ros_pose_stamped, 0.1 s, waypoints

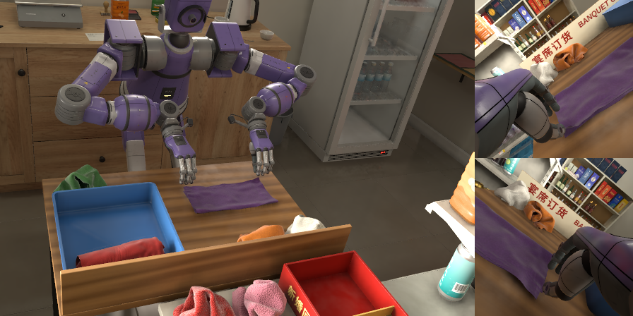R 496 -60 48, 36 3 -93, 93 12 36, 22, tips 15 28 124, 21 65 125, 4 66 125, -13 65 121. L 490 192 48, 35 -2 -94, -93 10 -35, 23, tips 15 -28 124, 21 -66 125, 4 -65 126, -13 -65 121. Base. Camera 1686 -533 927, -75 40 -52, 38 91 16
right_pose: {position: {x: 0.4961, y: -0.0603, z: 0.0483}, orientation: {x: 0.651, y: 0.737, z: 0.130, w: 0.126}}
right_gripper: {position: 0.0224}
right_thumb: {thumb_x: 0.0149, thumb_y: 0.0281, thumb_z: 0.1244}
right_index: {index_x: 0.0211, index_y: 0.0651, index_z: 0.1252}
right_middle: {middle_x: 0.0041, middle_y: 0.0659, middle_z: 0.1251}
right_ring: {ring_x: -0.0127, ring_y: 0.0655, ring_z: 0.1213}
left_pose: {position: {x: 0.4895, y: 0.1923, z: 0.0479}, orientation: {x: -0.659, y: 0.731, z: -0.128, w: 0.125}}
left_gripper: {position: 0.0225}
left_thumb: {thumb_x: 0.0152, thumb_y: -0.0281, thumb_z: 0.1242}
left_index: {index_x: 0.0206, index_y: -0.0658, index_z: 0.1255}
left_middle: {middle_x: 0.0039, middle_y: -0.0654, middle_z: 0.1256}
left_ring: {ring_x: -0.0128, ring_y: -0.0654, ring_z: 0.1211}
base: {forward: 0.0000, left: 0.0000, turn_left: 0.000}

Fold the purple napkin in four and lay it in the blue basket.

right_pose: {position: {x: 0.4960, y: -0.0587, z: 0.0625}, orientation: {x: 0.608, y: 0.781, z: 0.106, w: 0.095}}
right_gripper: {position: 0.0223}
right_thumb: {thumb_x: 0.0150, thumb_y: 0.0276, thumb_z: 0.1245}
right_middle: {middle_x: 0.0041, middle_y: 0.0668, middle_z: 0.1251}
left_pose: {position: {x: 0.4898, y: 0.2014, z: 0.0641}, orientation: {x: -0.623, y: 0.770, z: -0.105, w: 0.093}}
left_thumb: {thumb_x: 0.0151, thumb_y: -0.0277, thumb_z: 0.1242}
left_index: {index_x: 0.0206, index_y: -0.0656, index_z: 0.1255}
left_middle: {middle_x: 0.0039, middle_y: -0.0653, middle_z: 0.1256}
base: {forward: 0.0001, left: -0.0004, turn_left: 0.001}
